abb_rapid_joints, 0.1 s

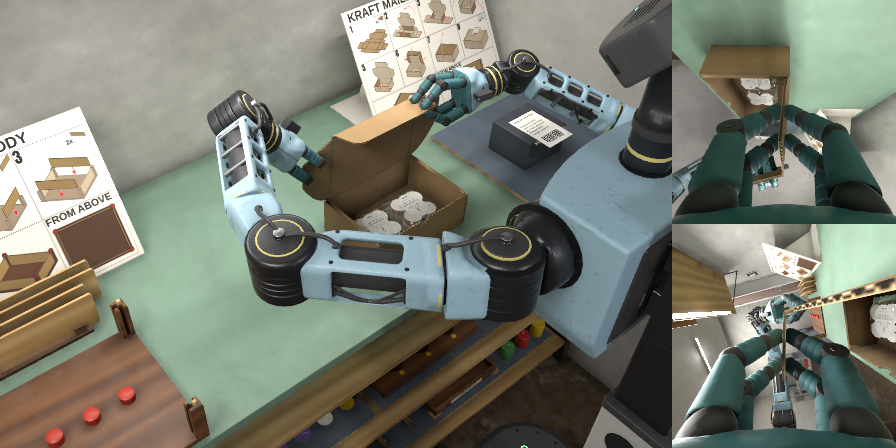R joints 31 40 -29 101 -58 51 -52, 514 -54 1045, 19 98 -5, -23 0 -97, 0, tips 19 -6 130, 19 7 131, -19 6 130, -19 -7 131. L joints 85 50 -82 77 -58 76 24, 552 178 987, 0 -64 -77, 100 1 -1, 0, tips 19 6 130, 19 -7 131, -19 -7 131, -19 6 130. Torso joints 664. Base. Camera -277 773 1808, 57 -45 -69, -62 -79 0
T_ROB_R: MoveAbsJ [31.4,40.5,-29.2,101.2,-57.7,51.4,-51.6], vmax, fine, tool0;
T_ROB_R: g_MoveTo 0.0;
T_ROB_R: Set_thumb [18.7,-5.9,130.3];
T_ROB_R: Set_index [18.6,6.8,131.4];
T_ROB_R: Set_middle [-18.6,5.9,130.4];
T_ROB_R: Set_ring [-18.6,-6.7,131.2];
T_ROB_L: MoveAbsJ [85.4,50.4,-82.1,77.3,-57.6,76.1,24.1], vmax, fine, tool0;
T_ROB_L: g_MoveTo 0.0;
T_ROB_L: Set_thumb [18.7,5.5,130.2];
T_ROB_L: Set_index [18.6,-7.2,130.6];
T_ROB_L: Set_middle [-18.6,-7.0,130.8];
T_ROB_L: Set_ring [-18.6,5.8,130.0];
Set_torso [664.4];
Set_base [0.0,0.0,0.0];

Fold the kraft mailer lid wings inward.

T_ROB_R: MoveAbsJ [25.6,35.3,-24.5,99.1,-58.1,53.6,-76.6], vmax, fine, tool0;
T_ROB_R: Set_thumb [18.7,13.2,119.3];
T_ROB_R: Set_index [18.6,-24.4,110.6];
T_ROB_R: Set_middle [-18.6,-21.4,111.7];
T_ROB_R: Set_ring [-18.6,25.2,109.8];
T_ROB_L: MoveAbsJ [85.4,50.3,-82.1,77.1,-57.6,76.3,24.1], vmax, fine, tool0;
T_ROB_L: Set_thumb [18.7,-13.6,119.7];
T_ROB_L: Set_index [18.6,21.9,112.0];
T_ROB_L: Set_middle [-18.6,23.2,111.8];
T_ROB_L: Set_ring [-18.6,-21.3,111.7];
